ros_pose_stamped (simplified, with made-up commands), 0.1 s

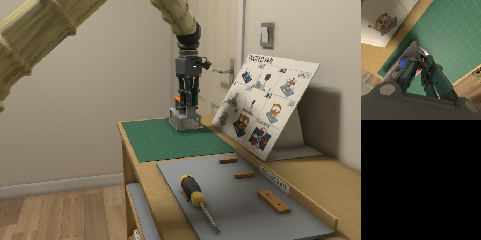R 869 -299 115, 0 -1 -100, -96 28 0, 15. Base. Camera -169 -917 360, 82 52 -25, 53 -85 -1
pose: {position: {x: 0.8689, y: -0.2991, z: 0.1145}, orientation: {x: 0.600, y: -0.800, z: 0.003, w: 0.003}}
gripper: {position: 0.0147}
base: {forward: 0.0000, left: 0.0000, turn_left: 0.000}

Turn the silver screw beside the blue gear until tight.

pose: {position: {x: 0.8669, y: -0.2987, z: 0.1141}, orientation: {x: 0.675, y: -0.738, z: 0.003, w: 0.003}}
base: {forward: 0.0001, left: 0.0000, turn_left: 0.000}
